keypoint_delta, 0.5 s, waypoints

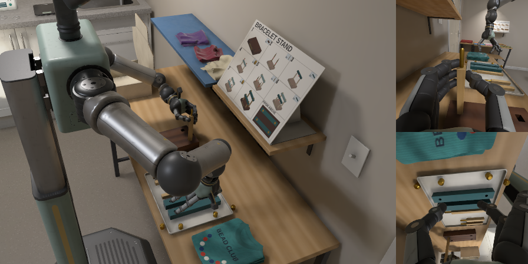R 48 996 886, -11 96 25, -92 -1 -38, 60, tips 0 -40 145, 23 102 130, 0 38 146, -23 103 129. L 1 960 1331, 51 0 -86, -86 1 -51, 9, tips 0 13 143, 23 -10 146, 0 -14 146, -23 -13 146. Base. Camera 1113, 2 61 79, 100 -3 0

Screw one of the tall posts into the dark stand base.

R500501500504500501495500498t500500501i500501499m500500500r500500500 L500502500508500505492500495t500484493i500509497m500510497r500510496 B500500500
